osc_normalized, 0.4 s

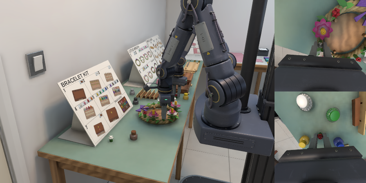R 315 -245 23, 0 0 -100, 97 -25 0, 18. L 315 106 52, 0 0 -100, 31 -95 0, 18. Base. Camera 111 1046 549, 32 -88 -36, -94 -34 -1

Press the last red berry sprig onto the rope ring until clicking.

[0.000, 0.000, 0.000, 0.000, 0.000, 0.000, 1.00, 0.006, -0.001, -0.003, 0.000, 0.000, 0.000, 0.39, 0.000, 0.000, 0.000]
